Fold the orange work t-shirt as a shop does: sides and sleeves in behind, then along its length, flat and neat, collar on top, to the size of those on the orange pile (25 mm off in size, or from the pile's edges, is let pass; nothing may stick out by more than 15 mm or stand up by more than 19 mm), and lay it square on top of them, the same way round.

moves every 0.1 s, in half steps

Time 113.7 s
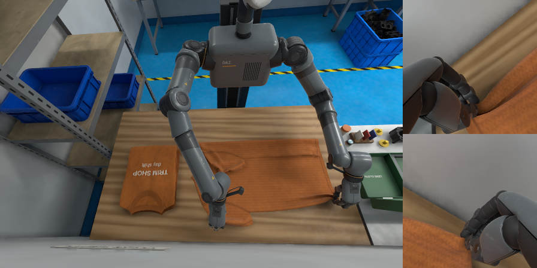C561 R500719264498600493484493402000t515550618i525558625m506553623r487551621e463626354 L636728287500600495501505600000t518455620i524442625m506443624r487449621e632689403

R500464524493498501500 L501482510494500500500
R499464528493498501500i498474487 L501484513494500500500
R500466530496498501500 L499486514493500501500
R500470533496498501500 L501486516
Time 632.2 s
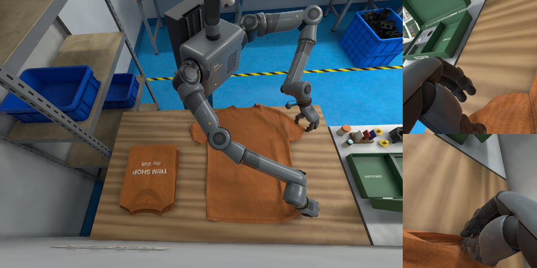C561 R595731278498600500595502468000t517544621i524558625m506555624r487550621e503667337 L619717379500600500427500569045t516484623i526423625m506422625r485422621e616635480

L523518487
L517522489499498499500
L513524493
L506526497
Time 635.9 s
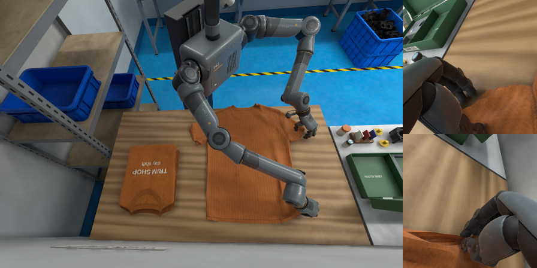C561 R595731278498600500595502468000t517544621i524558625m506555624r487550621e503667337 L622732377500600500426500568042t516483623i526425625m506424624r485427621e617644474

L497506506t501498500i500502500m500501500r500500499
L497506506t501494500i500503500m500502500r500503500
L498506504t502484498i499509499m500505499r500503500
L496506504497500500500t500498501i500502500m500504500r500501500
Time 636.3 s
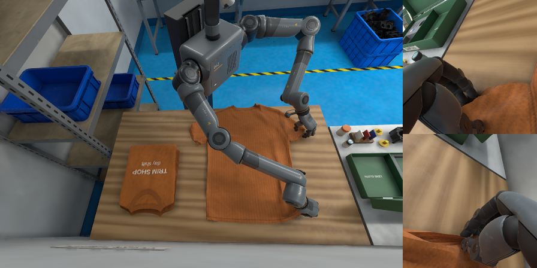C561 R595731278498600500595502468000t517544621i524558625m506555624r487550621e503667337 L622732378500600500426500568032t516476623i526430624m506427624r485429621e617644474

Lt501492499i500504500r500504500
L498506504499500499500t502483495i499510498m500506499r500505500
L496506504t504470488i498519494m500510497r500505500
L496506504i499517494m500510497r500504500
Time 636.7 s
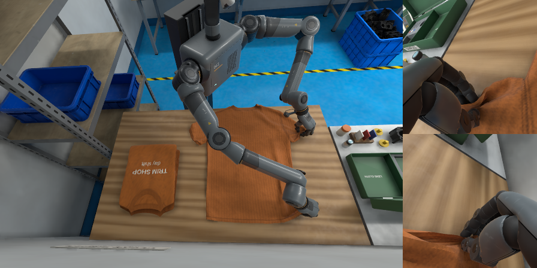C561 R595731278498600500595502468000t517544621i524558625m506555624r487550621e503667337 L621733378500600499427501568011t518463620i525438623m506432623r486433621e617645475

L496504504t502484493i499511496m500508498r500505500
L496502504499500499500t502489496i499510497r500505500
L496504504i499511497r500504500
L496506504499500499500t501491497i499511497m500503500r500504500
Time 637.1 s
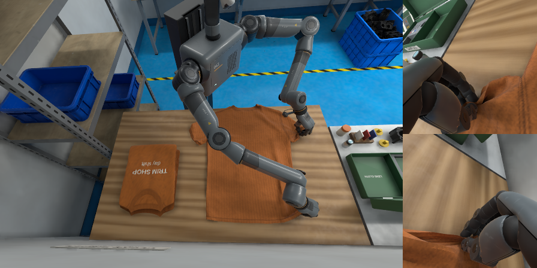C561 R595731278498600500595502468000t517544621i524558625m506555624r487550621e503667337 L620733379501600498427502568000t518454618i525441623m506441621r486439621e617645476

L496508504r500503500
L494508505t501492497i499511497m500503500r500503500
L494508505500500500500t502486494i499515495m500505499r500502500
L495508507r500502500
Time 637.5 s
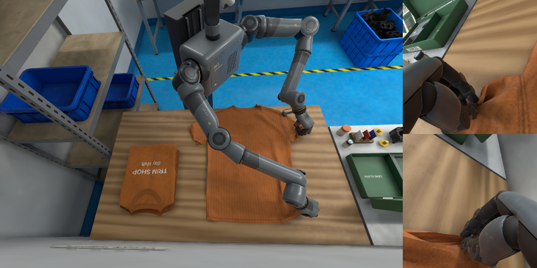C561 R595731278498600500595502468000t517544621i524558625m506555624r487550621e503667337 L620733379502600497426504568000t518455619i525441624m506442622r487443621e616646477

L494508508500500500500t504477488i498520492m500508498r500502500
L494510508m500508497r500502500
L494510505501500499500t504475485i498522490m500509496r500502500
Lt504474485i498524490m500509496r500502500
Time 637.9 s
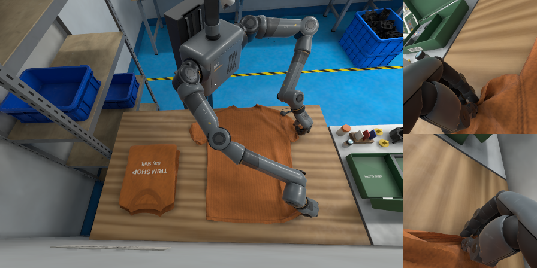C561 R595731278498600500595502468000t517544621i524558625m506555624r487550621e503667337 L619733380504600496426506567000t518454619i525441624m506444623r487445621e616646478

L497508506501500501500t504473485
Li498524489
L497510506t505472484i498525489m500510496r500502500
hold
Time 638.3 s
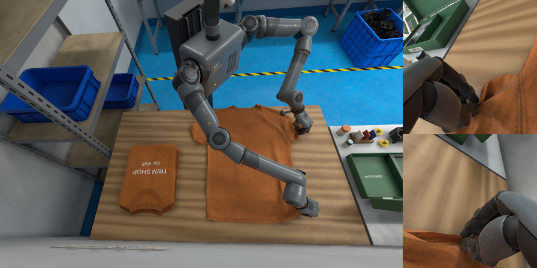C561 R595731278498600500595502468000t517544621i524558625m506555624r487550621e503667337 L619733380504600495426506567000t518454620i525441625m506444623r487447621e616646478

Li498526488
Lt505471483m500511495r500501500
L497508506r500501500
Li498527488
hold
Lr500501500
Lt505470482m500511494
R500498500 L497506503503500500500i498527487
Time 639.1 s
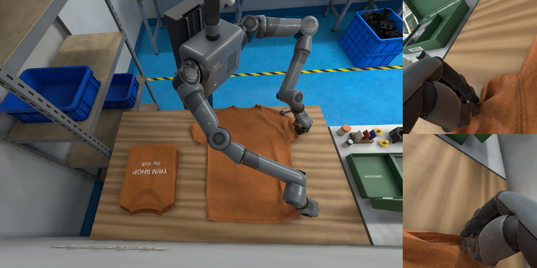C561 R595731278498600500595502468000t517544621i524558625m506555624r487550621e503667337 L618733380504600496426506567000t518454620i525441625m506445624r487449621e616646478

R500496500 L497498503
R499494499 L496486501504498502500
R499490499500498500500 L494472500504494502500
R496486498 L489462500503494500500
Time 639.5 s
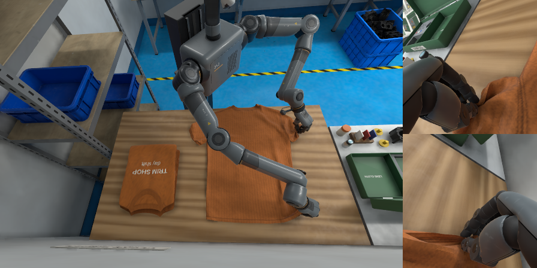C561 R595730278498600500595502469000t517544621i524558625m506555624r487550621e502667337 L618730381503600498425504566000t518454620i525441625m506445624r487450621e617644478

R494482500501498501500 L484458501501492501500
R491480502501498501500 L479454500501490501500
R490478501500496500500e488498492 L473450500503490503500e500472492
R490484498500496500500e486494491 L474462502503492503500e499476490
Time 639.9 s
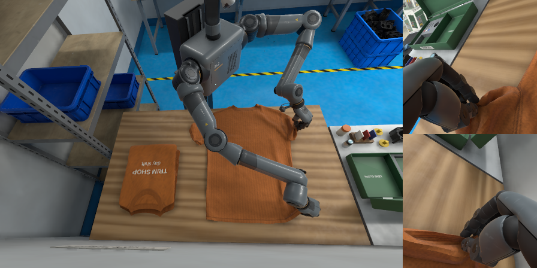C561 R594726278497600501596503471000t517544621i524558625m506555624r487550621e499666335 L613720381501600499420502561000t518454620i525441625m506445624r487450621e617639478

R496492501e492494491 L486482499
Re497500497 L497498500
hold
hold
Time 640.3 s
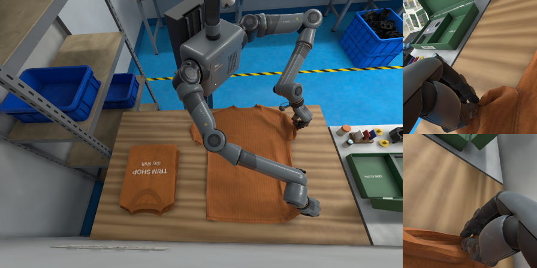C561 R593725278497600501596503471000t517544621i524558625m506555624r487550621e498666334 L611718381501600500419501559000t518454620i525441625m506445624r487450621e617638477

hold
hold
hold
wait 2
R492490500501498501500 L480472499501494501500
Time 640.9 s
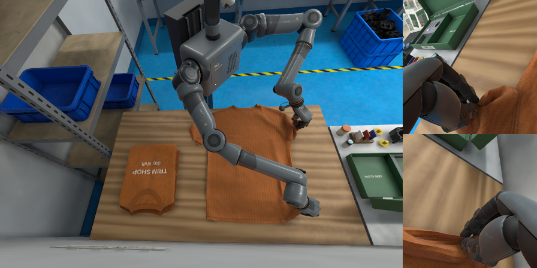C561 R593725278497600501596503471000t517544621i524558625m506555624r487550621e498666334 L611718381501600500420501559000t518454620i525441625m506445624r487450621e617638477

R484480501501496501500 L459444497501488501500
R477474502501494501500 L445438499503486503500
R472474502501494501500 L438446500503484503500
R470474500500494503500 L433456501504482504500e496480460
